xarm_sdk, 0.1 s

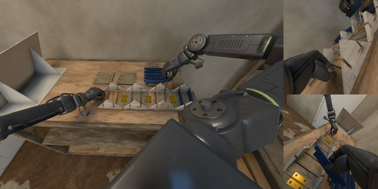R 308 -442 142, -4 5 -100, 73 68 1, 0, tips 13 33 104, 18 47 105, 3 44 105, -11 40 102, -23 42 91. L 534 -163 37, 10 -41 -91, -22 88 -42, 0, tips 13 -30 104, 13 -49 105, 5 -37 62, -8 -34 56, -18 -33 50. Base. Head -44 50. Camera 106 -56 526, 46 -44 -77, -70 -72 0
right.set_servo_cartesian([307.9, -441.9, 141.8, 179.7, -3.5, 133.0])
right.set_gripper_position(0)
right.move_thumb(13.0, 33.1, 104.4)
right.move_index(17.6, 47.0, 105.1)
right.move_middle(3.1, 43.7, 105.2)
right.move_ring(-10.7, 40.0, 102.4)
right.move_little(-23.0, 41.6, 91.3)
left.set_servo_cartesian([534.4, -162.7, 36.9, -154.9, 0.0, -166.0])
left.set_gripper_position(0)
left.move_thumb(12.6, -30.1, 104.1)
left.move_index(13.3, -48.7, 105.1)
left.move_middle(5.4, -36.6, 62.4)
left.move_ring(-8.2, -33.6, 55.6)
left.move_little(-18.1, -32.6, 50.1)
base.move(0.0, 0.0, 0.0)
head.move(-44.3, 50.4)

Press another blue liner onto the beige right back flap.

right.set_servo_cartesian([281.4, -424.0, 129.7, 179.2, -4.1, 143.2])
right.move_thumb(12.4, 43.2, 100.9)
right.move_index(16.8, 41.3, 102.8)
right.move_middle(3.3, 40.9, 103.9)
right.move_ring(-10.3, 38.9, 101.6)
right.move_little(-22.9, 41.5, 91.3)
left.set_servo_cartesian([535.0, -162.6, 32.6, -155.1, 0.1, -166.0])
left.set_gripper_position(125)
left.move_thumb(9.9, -18.9, 106.3)
left.move_index(13.0, -48.7, 105.4)
left.move_middle(4.9, -36.5, 62.3)
left.move_ring(-8.3, -33.7, 55.9)
left.move_little(-17.9, -32.6, 50.1)
base.move(0.0, -0.1, 0.0)
